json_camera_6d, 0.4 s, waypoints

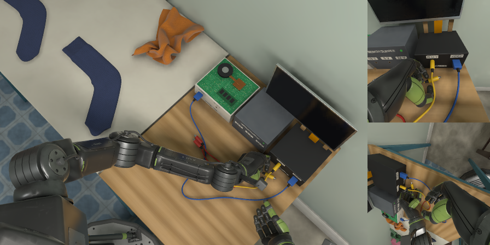R 237 238 1186, -35 -81 47, 21 42 88, 26, tips 15 26 124, 21 67 125, 4 67 126, -12 68 122, -28 70 109. L 258 167 1325, 46 51 72, -43 84 -32, 11, tips 17 -28 106, 18 -64 108, 6 -43 74, -10 -40 66, -21 -39 59. Base. Camera 1294, 0 -36 -93
{"right": {"position": [0.237, 0.238, 1.186], "rotation": [0.913, -0.407, -0.018, 0.206, 0.421, 0.883], "gripper": 0.026, "thumb": [0.015, 0.026, 0.124], "index": [0.021, 0.067, 0.125], "middle": [0.004, 0.067, 0.126], "ring": [-0.012, 0.068, 0.122], "little": [-0.028, 0.070, 0.109]}, "left": {"position": [0.258, 0.167, 1.325], "rotation": [0.775, 0.162, -0.611, -0.432, 0.842, -0.324], "gripper": 0.011, "thumb": [0.017, -0.028, 0.106], "index": [0.018, -0.064, 0.108], "middle": [0.006, -0.043, 0.074], "ring": [-0.010, -0.040, 0.066], "little": [-0.021, -0.039, 0.059]}, "base": [0.000, 0.000, 0.000]}

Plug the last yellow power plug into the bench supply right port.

{"right": {"position": [0.238, 0.238, 1.186], "rotation": [0.913, -0.407, -0.018, 0.205, 0.422, 0.883], "gripper": 0.026, "thumb": [0.015, 0.026, 0.125], "index": [0.021, 0.068, 0.126], "middle": [0.004, 0.068, 0.126], "ring": [-0.012, 0.068, 0.122], "little": [-0.028, 0.070, 0.109]}, "left": {"position": [0.265, 0.170, 1.327], "rotation": [0.776, 0.161, -0.610, -0.429, 0.844, -0.323], "gripper": 0.012, "thumb": [0.018, -0.028, 0.107], "index": [0.017, -0.066, 0.108], "middle": [0.006, -0.044, 0.074], "ring": [-0.010, -0.040, 0.065], "little": [-0.021, -0.039, 0.059]}, "base": [0.000, 0.000, 0.000]}
